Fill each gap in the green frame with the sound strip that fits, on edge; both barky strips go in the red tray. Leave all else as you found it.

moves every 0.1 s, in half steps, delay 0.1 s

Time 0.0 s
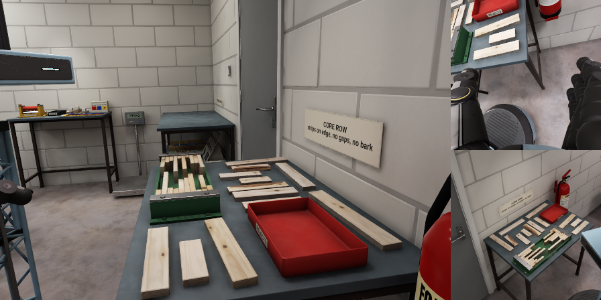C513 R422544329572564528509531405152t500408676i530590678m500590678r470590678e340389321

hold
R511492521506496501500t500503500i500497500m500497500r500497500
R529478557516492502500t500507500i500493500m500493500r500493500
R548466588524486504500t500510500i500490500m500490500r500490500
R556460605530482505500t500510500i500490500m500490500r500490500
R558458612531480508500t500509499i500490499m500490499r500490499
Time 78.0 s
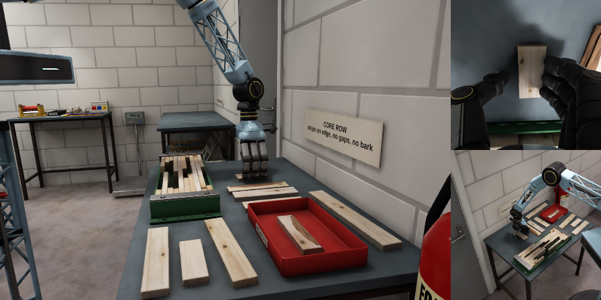C513 R518575501502600491519490402051t500462676i530536678m500536678r470537678e453415475

R500510494
hold
hold
R501506496500496500500t500503500i500497500r500499500
R500504494500492500500t500507500i500493500r500500501
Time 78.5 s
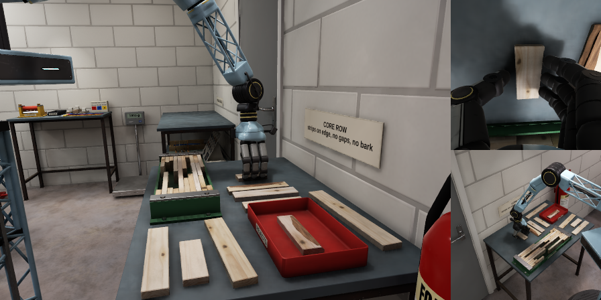C513 R518576500502599490520490402051t500462676i530536678m500536678r470536678e453416476

R500504494498492500500t500510500i500490500r500501500
R499502496498496500500t500511500i500489500r500501500
R499502498500500500500i500502500
R499502496504500501500t500501500i500499499m500498500r500497500
R500500492514500503500t500502498i500496498m500497499r500495499
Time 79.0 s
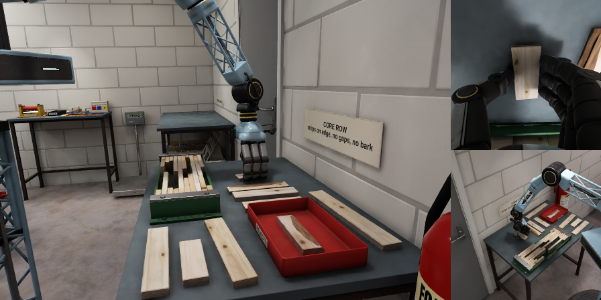C513 R518576500503600491523490403043t500469676i530531679m500535678r470536678e453415475

R502496486523500506500t500504498i500493498m500496499r500494499
R504492484529500507500r500496499
R504492484533500508500t500507498i500495499m500497500r500496500
R503492486535500509500
R504492484535500509500e529526353
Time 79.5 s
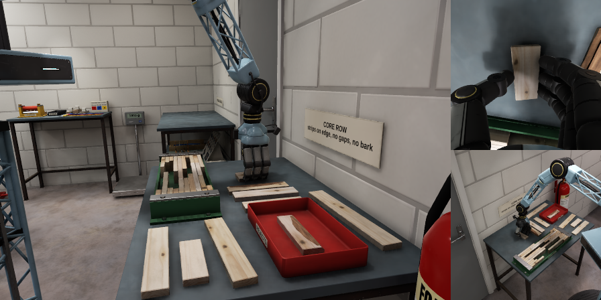C513 R518575497498599513523513404040t500468675i530529677m500532677r470534678e459415455

R504494484537500509500m500498500e525542352
R504496484537500509500t500506499i500496500m500498500r500495499e518552356
R504498484537500509500
R504498484535500509500
R504500484535500509500t500503500i500498500m500499500r500497500
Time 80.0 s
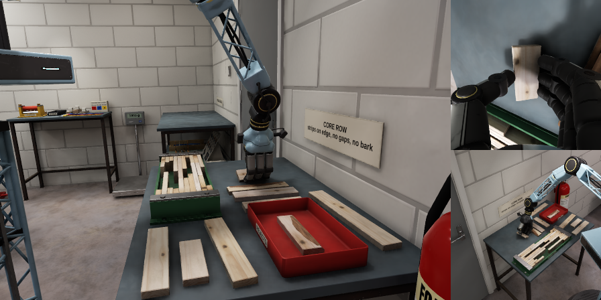C513 R519573494491591541522542412037t500470675i530527678m500531678r470533678e464424420

R503502486537500509500
R502504484537500509500
R502504486535500509500t500504499i500498500m500499500r500497499
R502504492523500506500
R501504496t500505499i500497499m500498500r500499500
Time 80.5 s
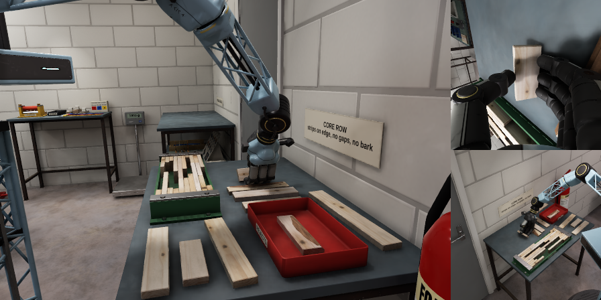C513 R520573491485574565518567428035t500471675i530525678m500529678r470528677e462444395

Rt500505499r500499500
Rt500505499i500497499m500498500
R499504498500500500500m500499500
R499502498494500499500t500501500i500499500
R499500496486500497500t500499500i500501500m500501500r500501500
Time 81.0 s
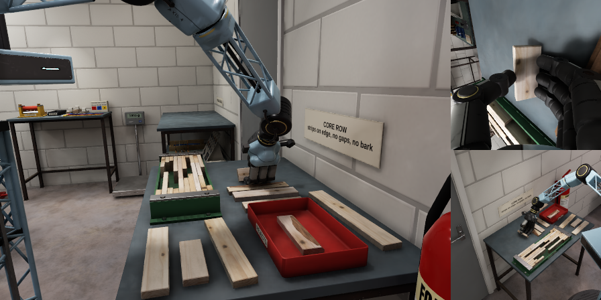C513 R520573491484574566517568428033t500471675i530525678m500527677r470527678e461446393

R501498490479500495500m500502500
R503496486475500494500i500503500m500503500r500502500
R502492484471500493500t500500499m500503500r500503500
R502492484467498492500i500502500m500501500r500501500
R502490486465498491500t500502499m500499500
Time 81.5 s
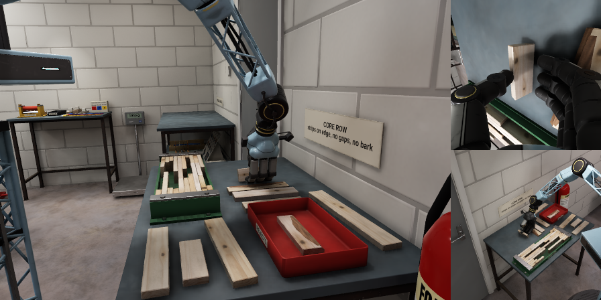C513 R521571488489588547521548415040t500467675i530527678m500530678r470530678e463428408

R501488488465500491500t500503500m500499500
R501484490467500492500
R500480498469500492500t500503500e488442598
R495484519467500494500e484452613
R491492537463500493500t500499500i500502500e481464631
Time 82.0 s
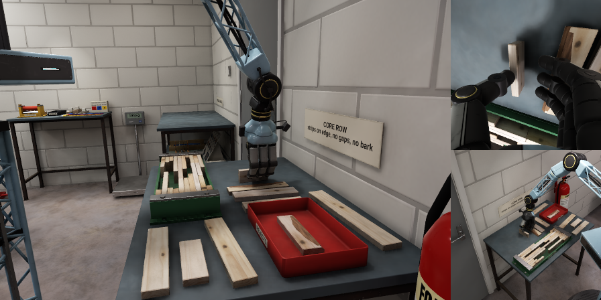C513 R521568487495598521523522405036t500470675i530528678m500530678r470529678e461412432

R490506541459498490500i500503500m500501500r500501500e479482639
R492518531459498490500e480502629
R496516516473500493500t500498500e487510585
Re493504537
R502498499
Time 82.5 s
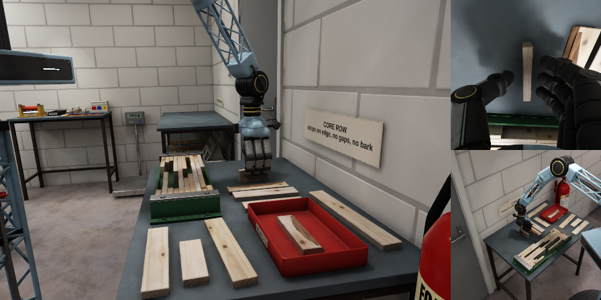C513 R519570493501600496524496403039t500468675i530531678m500530678r470530678e457411456

R500498500
hold
hold
R500500500500494500500t500502500i500497500m500498500r500497500
R500500502500490500500t500504500i500496500m500496500r500496500
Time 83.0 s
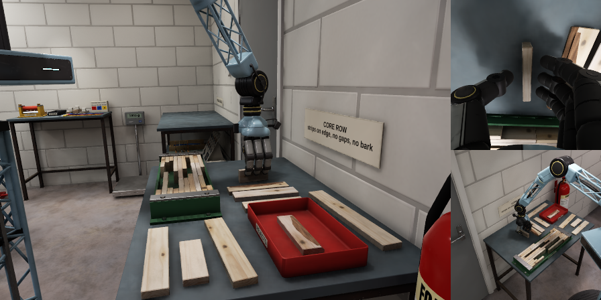C513 R519570493501600496524496403040t500467675i530531678m500530678r470530678e457411457

Rt500504501
Rt500504501i500496501m500496501r500496501
Rt500504500i500496500m500496500r500496500
Rt500505500i500495500m500496500r500495500
Rt500505500i500495500m500495500r500495500
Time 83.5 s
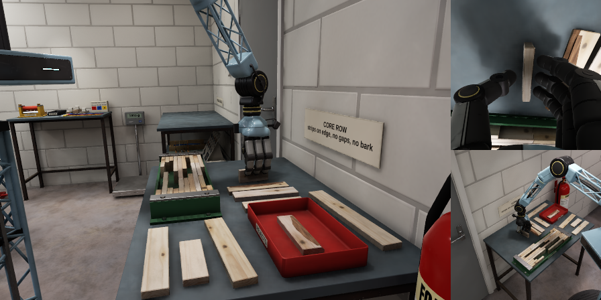C513 R519570493501600496528495404028t500473676i530524678m500524678r470524678e457411456

Rt500505500i500495500m500495500r500495500
Rt500505500i500495500m500496500r500495500
Rt500505500i500495500m500495500r500495500
Rt500505500i500495500m500495500r500495500
Rt500505500i500495500m500495500r500495500
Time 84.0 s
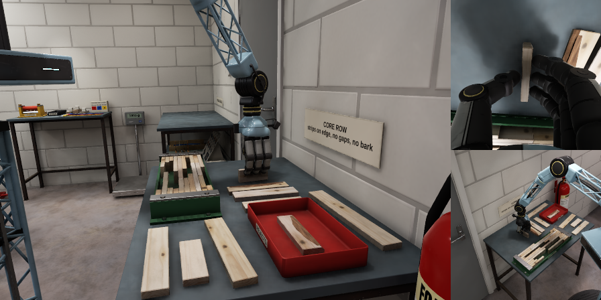C513 R519570493501600496528495404015t500480676i530517678m500518678r470517678e457411456

Rt500499500i500495500m500495500r500495500
Rt500501500i500499500m500499500r500499500
Rt500507497i500497498m500498498r500497498
Rt500514495i500496498m500497498r500496498
Rt500515494i500494497m500495498r500494497
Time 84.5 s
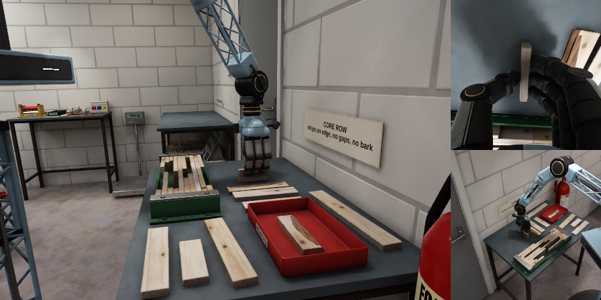C513 R519570493501600496528495404012t500480676i530515678m500515678r470515678e457411456

Rm500494498
R498488500i500493497r500493497
R498472500
R497446497500496498500
R491422496500494500500e480438481
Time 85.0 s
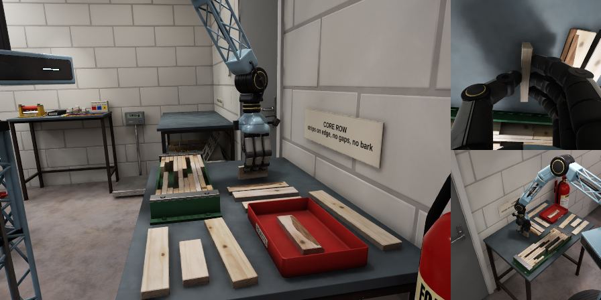C513 R519566493502600496528496404010t500482675i530515678m500515678r470515678e457409456

R475416494500484500500e473426475
R453426488500470498500e468420471
R432452483500452498500e469426467
R417474477500440498500e472438466
R407494474502432499500e476450465
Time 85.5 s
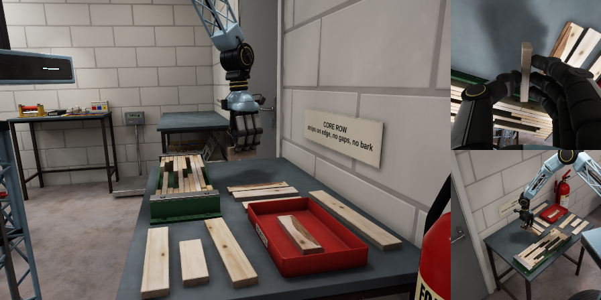C513 R508549490505600497553495416010t500482675i530515678m500515678r470515678e449390450

R406500474503430497500e478456465
R406500474503430497500
R404500473504430499500
R406500474504430501500
R408500473504430501500
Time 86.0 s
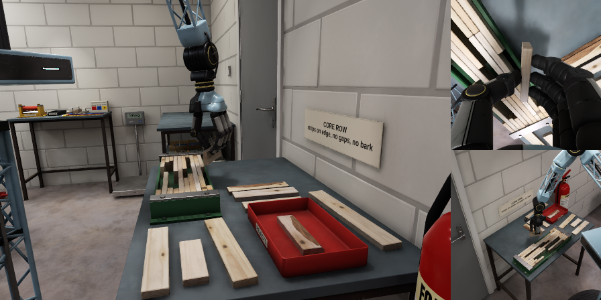C513 R483549484508600504593494465010t500482675i530515678m500515678r470515678e443378442

R416504474504436501500
R427510479504446501500e498494477
R444520484502460500500e504506491
R466528489501474502500e509514506
R483524494500486502500e510514509
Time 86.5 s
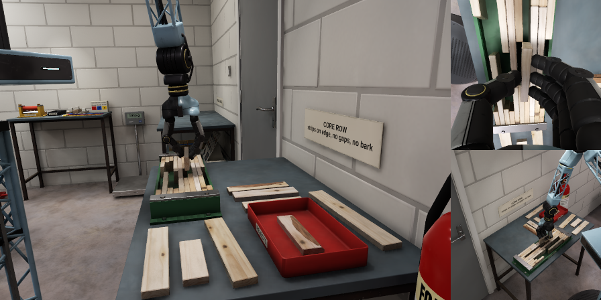C513 R464552479505599510599493513010t500482675i530515678m500515678r470515678e440374438

hold
hold
R500498500
hold
R502504500
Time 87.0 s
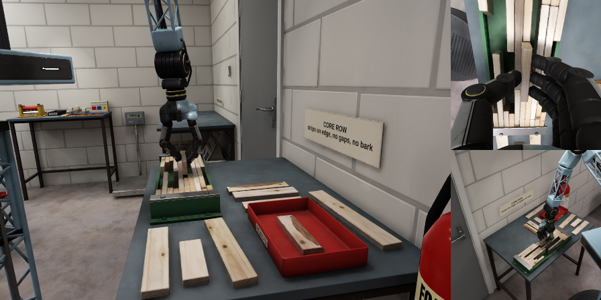C513 R463554479504599510598494517010t500482675i530515678m500515678r470515678e441376440

R502508500
R502512500500500502500
R500512500
R499512496
R499508496
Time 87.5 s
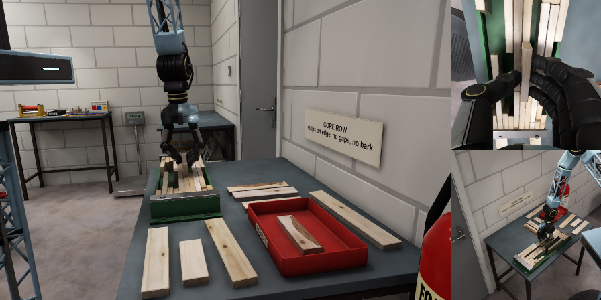C513 R463557478503599510598495517010t500482675i530515678m500515678r470515678e443378439

R500508500496500499500
R500510502490500498500
R498516508488500497500
R498522508490500498500
R501524502492500498500
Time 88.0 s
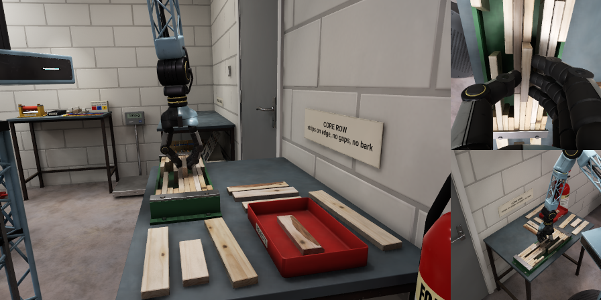C513 R463561479505600503598495517010t500482675i530515678m500515678r470515678e442380452

R500520500494500499500
R498512501
hold
hold
hold
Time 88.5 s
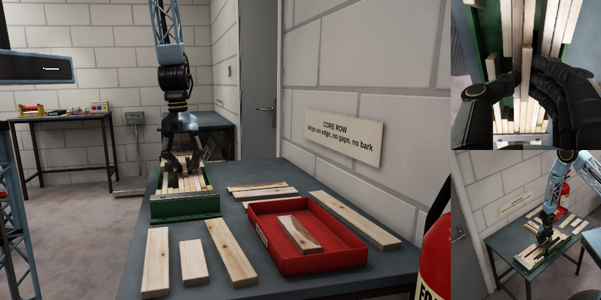C513 R463564479505600501598495517010t500482675i530516678m500515678r470515678e442382458

Rt500512496
R500502500t500506498i500497499m500497499r500497499
R500502500500502500500t500499500i500500501m500500501r500500501
Ri500501500m500501500r500501500
R500498500500500500500t500499500
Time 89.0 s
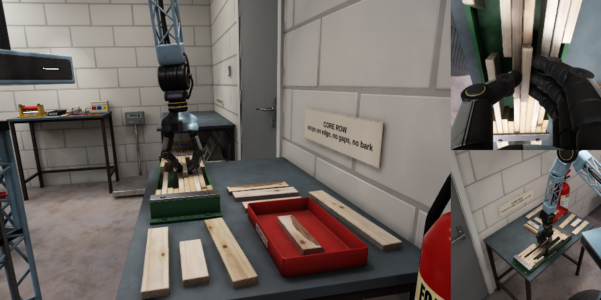C513 R463564479505600501599495516012t500482675i530517679m500517678r470517679e442382458

R500486500t500499500i500501499m500501499r500500499
R500472498t500498500i500502500m500502500r500501500
R499458498t500494500i500506500m500505500r500506500
R499456498t500490500i500508500m500508500r500509500
R500470500t500488500i500511500m500511500r500512500
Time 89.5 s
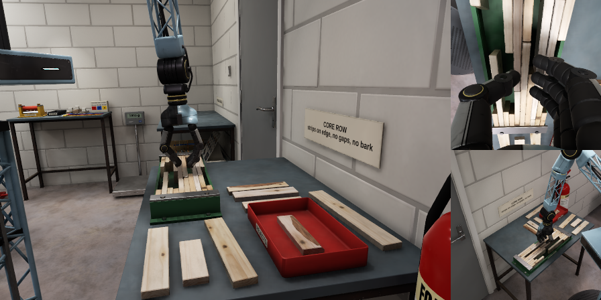C513 R463557479505600501598495517019t500477676i530521678m500520678r470520678e441378453

Rt500488500i500511500m500512500r500512500
Rt500490500i500511500m500511500r500511500
Rt500493500
R500500500
R506500500500502500500
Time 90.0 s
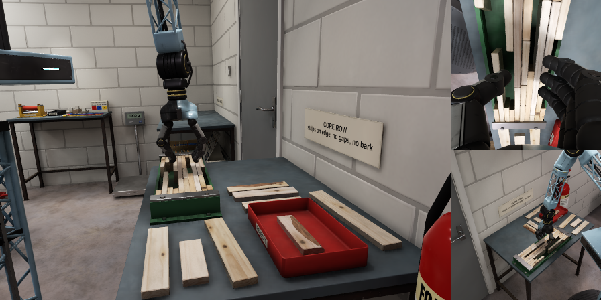C513 R463555479505600501598495517049t500463676i530535678m500535678r470535678e440375450

R533506498500514500500e517516473
R564512493500530500500e528528462
R578512493500548500500e526530470
R576506494500562500500e520526485
R571502495500570498500e513520497
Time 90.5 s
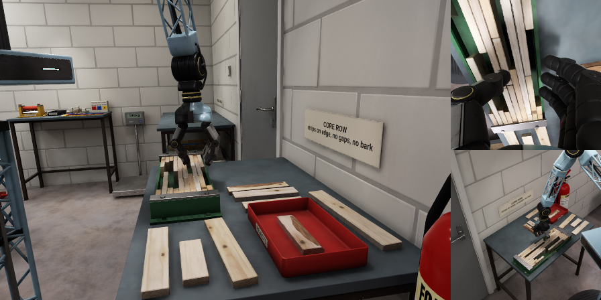C513 R476557478505600499599495490050t500462676i530536678m500536678r470536678e444380444

R570500493500570498500e511518505
R570500493500570498500e510518509
R569500495499570498500e512520511
R569500495499570498500
R571500495499570498500
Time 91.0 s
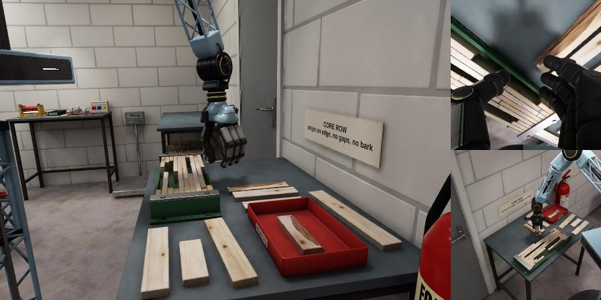C513 R494557476504600496573494432050t500462676i530536678m500536678r470536678e448386443

R570502493499568498500
R568510492499564498500
R567524494500550498500
R562542493500534500500
R555552493500520500500e531566500
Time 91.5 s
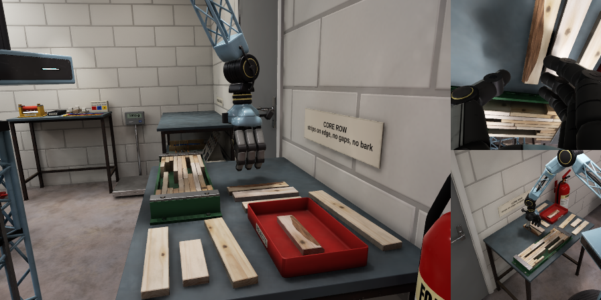C513 R512560474501600494526494404050t500462676i530536678m500536678r470536678e452395448

R547552495500512498500e527562499
R528532497e515536500
Re504512501
R500498500
hold
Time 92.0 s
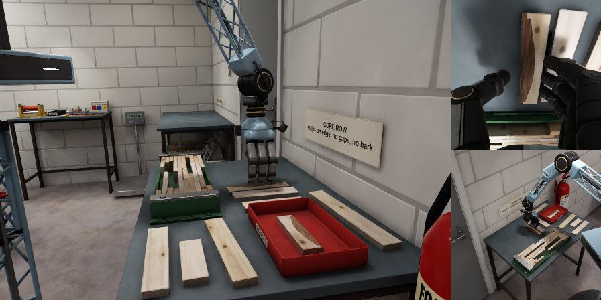C513 R520569473501600494519494402050t500462676i530536678m500536678r470536678e458407447

R500502500
R500512498
R499524496
R501528496
R500524502
